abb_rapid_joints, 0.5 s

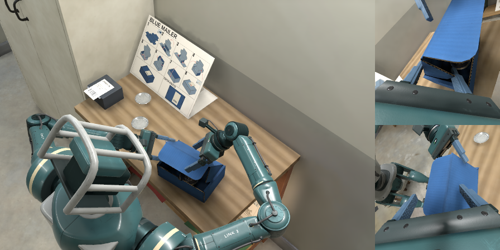R joints 97 36 -88 93 134 -78 124, 416 -40 203, -35 56 -75, 91 39 -14, 104. L joints 51 62 -68 135 31 -35 173, 437 86 122, 63 -66 -42, -69 -23 -68, 66. Torso joints 303. Base. Camera -239 -522 1340, 51 39 -76, 61 -79 0
T_ROB_R: MoveAbsJ [96.8,36.3,-88.5,93.0,133.6,-78.0,124.4], vmax, fine, tool0;
T_ROB_R: g_MoveTo 103.8;
T_ROB_L: MoveAbsJ [50.6,62.2,-67.8,134.9,31.1,-34.8,172.9], vmax, fine, tool0;
T_ROB_L: g_MoveTo 65.7;
Set_torso [302.8];
Set_base [0.0,0.0,0.0];

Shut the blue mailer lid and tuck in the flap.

T_ROB_R: MoveAbsJ [94.0,37.0,-89.8,96.6,128.3,-72.2,123.4], vmax, fine, tool0;
T_ROB_R: g_MoveTo 90.8;
T_ROB_L: MoveAbsJ [50.3,62.4,-67.7,134.9,30.6,-34.4,173.1], vmax, fine, tool0;
T_ROB_L: g_MoveTo 59.6;
Set_base [0.0,0.1,0.0];
